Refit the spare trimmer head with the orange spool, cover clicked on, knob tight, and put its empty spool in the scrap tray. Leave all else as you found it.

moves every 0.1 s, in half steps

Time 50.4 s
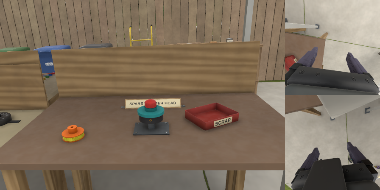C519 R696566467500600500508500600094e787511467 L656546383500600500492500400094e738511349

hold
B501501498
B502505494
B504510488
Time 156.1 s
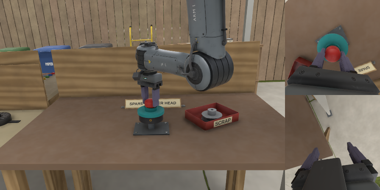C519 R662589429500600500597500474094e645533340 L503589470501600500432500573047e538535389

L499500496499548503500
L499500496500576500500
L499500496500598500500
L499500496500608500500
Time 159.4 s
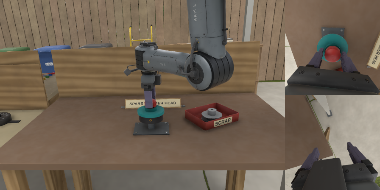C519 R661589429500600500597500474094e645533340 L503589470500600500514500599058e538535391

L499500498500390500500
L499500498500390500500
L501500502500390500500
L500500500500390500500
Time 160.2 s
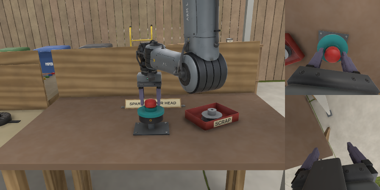C519 R661589429500600500597500474094e645533340 L503589470500600500400500503058e532535384

L500500500500390500500
L500500500500390500500
L500500500500392500500
L500500500500392500500
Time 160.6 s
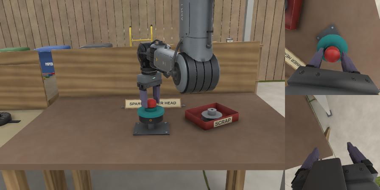C519 R661589429500600500597500474094e645533340 L503589470500600500430500428058e528535383

L500500500500390500500
L500500500500390500500
L498500501500390500500
L500500500500390500500
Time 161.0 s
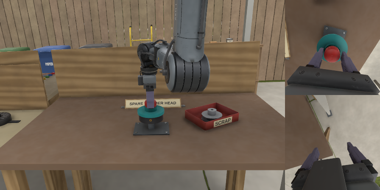C519 R661589429500600500597500474094e645533340 L503589470500600500507500400058e523535384

L500500500500390500500
L500500500500390500500
L500500500500390500500
L500500500500390500500
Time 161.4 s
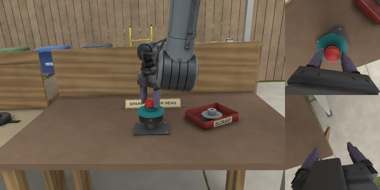C519 R661589429500600500597500474094e645533340 L503589470500600500579500439058e517535388

L500500500500390500500
L500500500500390500500e486498509
L498500501500390500500e500500500
L501500497500390500500e502500499
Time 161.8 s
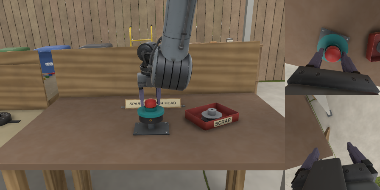C519 R661589429500600500597500474094e645533340 L503590470500600500598500517058e514535390

L500500500500408500500
L500500500500450500500
hold
hold
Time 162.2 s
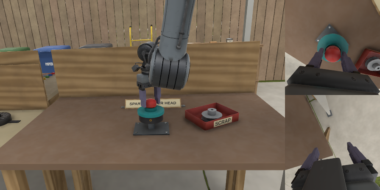C519 R661589429500600500597500474094e645533340 L503590470500600500588500548058e513534391

hold
L498500501500500500460
L498500501500500500460
L500500500500500500460
hold
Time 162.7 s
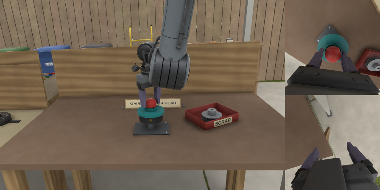C519 R661589429500600500597500474094e645533340 L503590470500600500588500548058e513534391

hold
L500500500500500500460
L498500501500500500490
L498500501500500500490
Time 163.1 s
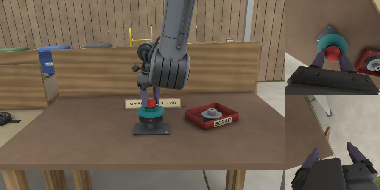C519 R662589429500600500597500474094e645533340 L504590470500600500588500548047e513534391

L498500501500518500490
L498500501500560500500
L498500501500596500500
L498500501500610500500
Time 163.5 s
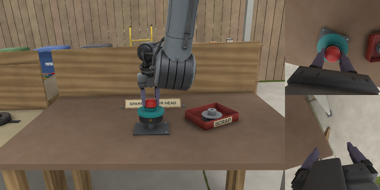C519 R661589429500600500597500474094e645533340 L503590470500600500600500499047e516535389

L500500500500598500500
L500500500500570500500
L500500500500546500500
L500500500500538500500
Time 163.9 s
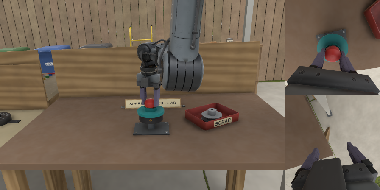C519 R661589429500600500597500474094e645533340 L503590470500600500587500451047e520535386

L500500500500536500500
L502500499500536500500
L502500499500548500500
L502500499500576500500
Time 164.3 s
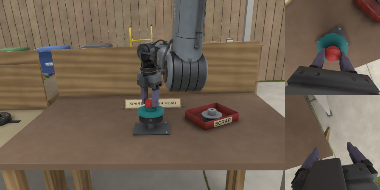C519 R661589429500600500597500474094e645533340 L503590470500600500570500429047e522535385

L502500499500588500500
L502500499500568500500
L502500499500546500500
L502500499500538500500
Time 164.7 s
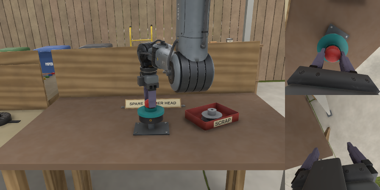C519 R661589429500600500597500474094e645533340 L503590470500600500522500403047e525535384

L504500499500536500500
L504500499500536500500
L504500499500548500500
L503500497498576501500
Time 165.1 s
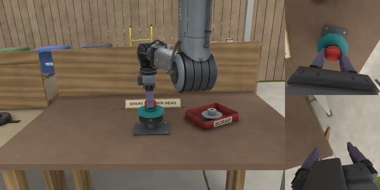C519 R661589429500600500597500474094e645533340 L503590470500600500487500401047e527535383

L503500497498588501500
L503500497500570500500
L503500497498546501500
L503500497498538501500
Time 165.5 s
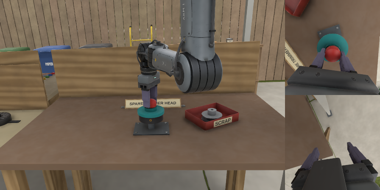C519 R661589429500600500597500474094e645533340 L503590470500600501442500418047e529535383

L503500497497536499500
L502500495497536499500
L502500495498548501500
L502500495498576501500
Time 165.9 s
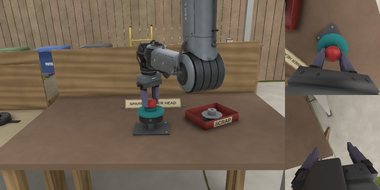C519 R661589429500600500597500474094e645533340 L503590470500600501417500444047e531535383

L502500495498598501500
L502500495498608501500
L502500495498612501500
L501500496498610501500e517502517
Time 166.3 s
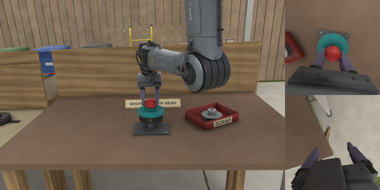C519 R661589429500600500597500474094e645533340 L503590470500600501402500522047e534535385

L501500496498610501500
L501500496498610501500
L501500496499610503500
L499500496501610502500
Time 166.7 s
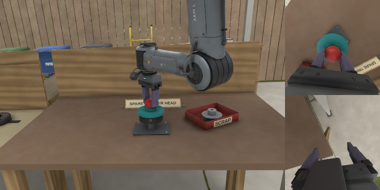C519 R661589429500600500597500474094e645533340 L504590470500600500451500587047e537535390

L499500496501598502500
L499500496500570500500
L499500496500546500500
L499500498500538500500
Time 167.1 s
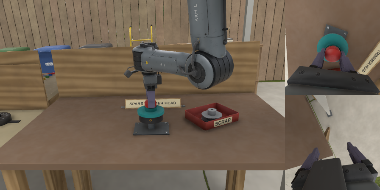C519 R661589429500600500597500474094e645533340 L504590470500600500499500600047e539535393

L499500498500536500500
L499500498500536500500
L499500498500536500500
L499500498500536500500
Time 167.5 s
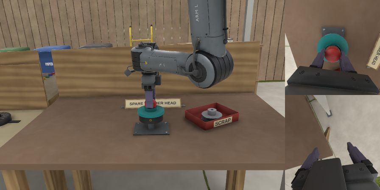C519 R661589429500600500597500474094e645533340 L504590470500600500526500596047e540535395

L499500498500536500500
L499500498500536500500
L499500498500536500500
L499500498500536500500
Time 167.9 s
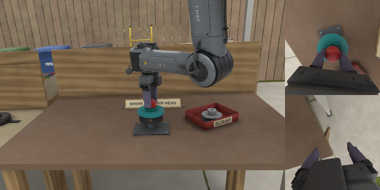C519 R661589429500600500597500474094e645533340 L503590470500600499552500586047e540535397

L499500498500548500500
L500500500502576499500e501498502
L500500500502600499500e499500496
L500500500502610499500e499500498
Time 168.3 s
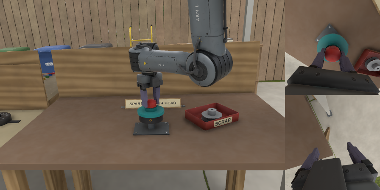C519 R661589429500600500597500474094e645533340 L503590470500600499587500549047e540535398

L500500500502592499500
L500500500502550499500
hold
hold
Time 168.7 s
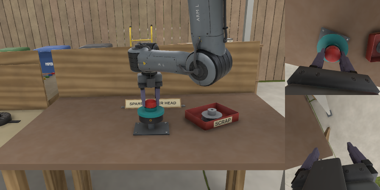C519 R661589429500600500597500474094e645533340 L503590470499600500600501508047e541535399

L501500502500500500511
hold
hold
hold
L500500500500496500500
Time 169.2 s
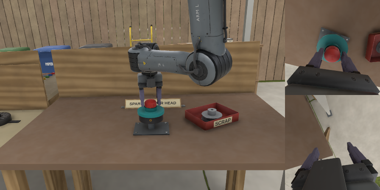C519 R661589429500600500597500474094e645533340 L503590470500600500600500508058e541535399

L499500498500464500500
L500498500500424500500
L500500500500402500500
L500500500500396500500
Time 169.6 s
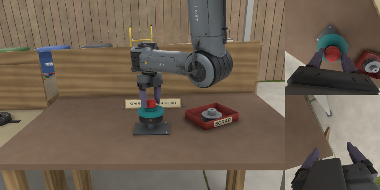C519 R661589429500600500597500474094e645533340 L503590470500600499579500562058e540535396

L499500498500394500500
L500500500500396500500
L500500500500396500500
L500500500501396502500
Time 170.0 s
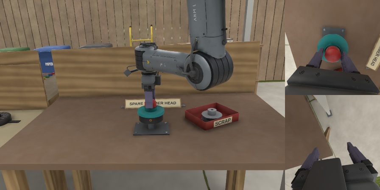C519 R661589429500600500597500474094e645533340 L503590470500600500510500599058e538535391

L500500500501396502500
L500500500500396500500
L500500500500396500500
L500500500500396500500
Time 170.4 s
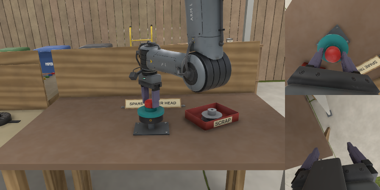C519 R661589429500600500597500474094e645533340 L503590470500600500436500577058e535535386

L500500500500396500500
L500500500500396500500
L500500500500396500500
L498500501501398502500
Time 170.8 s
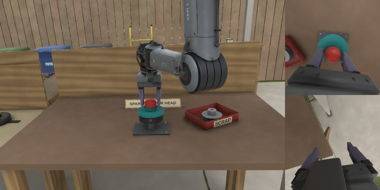C519 R661589429500600500597500474094e645533340 L503590470500600500400500509058e532535384

L500500500500396500500
L499500498500396500500
L500500500500396500500
L500500500500398500500
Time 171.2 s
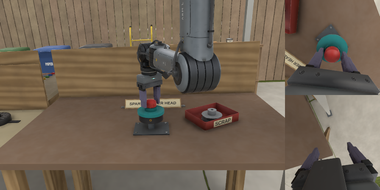C519 R661589429500600500597500474094e645533340 L503590470500600500424500435058e528535383

L500500500500398500500
L500500500500396500500
L500500500500396500500
L500500500500396500500
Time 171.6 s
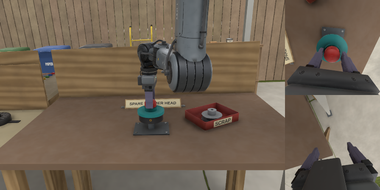C519 R661589429500600500597500474094e645533340 L503590470500600500492500400058e524535384

L500500500500396500500
L500500500500396500500
L500500500500396500500
L500500500500396500500
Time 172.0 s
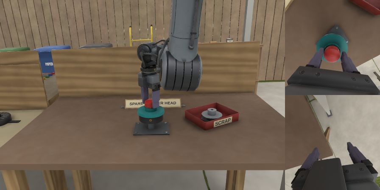C519 R661589429500600500597500474094e645533340 L503590470500600500566500425058e519535387

L500500500500396500500
L500500500500400500500
L498498501500432500500
L500500500500474500500
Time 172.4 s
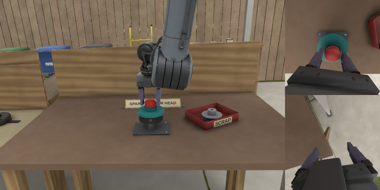C519 R661589429500600500597500474094e645533340 L503590470500600500597500475058e515535390

hold
hold
L500500500500500500460
L498500501500500500460
L500500500500500500460
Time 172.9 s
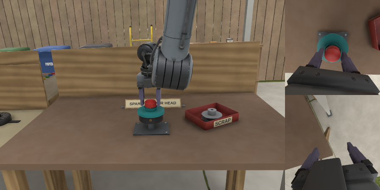C519 R661589429500600500597500474094e645533340 L503590470500600500597500476058e515535390

hold
hold
L500500500500500500490
L500500500500504500490
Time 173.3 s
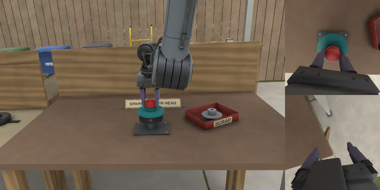C519 R661589429500600500597500474094e645533340 L503590470500600500597500476046e515535390

L500500500498536501490
L500500500498576501500
L500500500500598500500
L502500499500602500500
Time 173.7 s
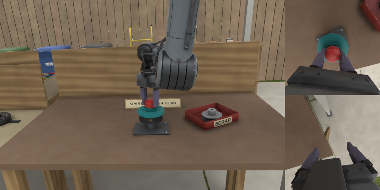C519 R661589429500600500597500474094e645533340 L503590470500600500581500441046e518535388

L502500499500604500500
L502500499500604500500
L502500499500602500500
L504500499500604500500
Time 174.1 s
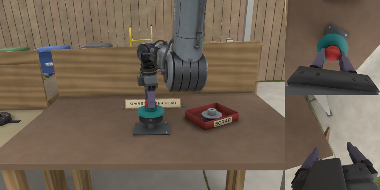C519 R661589429500600500597500474094e645533340 L503590470500600500506500400046e523535385

L503500497500604500500
L503500497500602500500
L503500497498602501500
L503500497498604501500
